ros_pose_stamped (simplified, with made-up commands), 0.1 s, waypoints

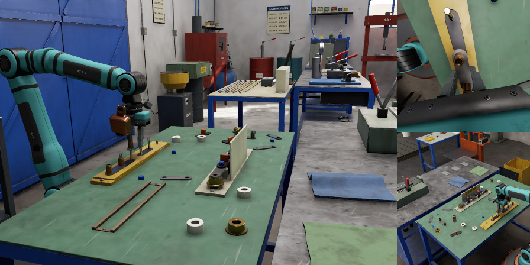R 425 6 70, 0 0 -100, 100 9 0, 31. Base. Camera 1164 -1110 429, -38 89 -24, 92 39 -2
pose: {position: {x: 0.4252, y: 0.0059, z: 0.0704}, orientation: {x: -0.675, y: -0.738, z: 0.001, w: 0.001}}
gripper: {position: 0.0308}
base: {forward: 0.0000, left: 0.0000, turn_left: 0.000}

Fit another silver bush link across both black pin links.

pose: {position: {x: 0.4251, y: 0.0062, z: 0.0351}, orientation: {x: -0.675, y: -0.738, z: 0.001, w: 0.001}}
gripper: {position: 0.0218}
base: {forward: -0.0008, left: -0.0010, turn_left: 0.000}
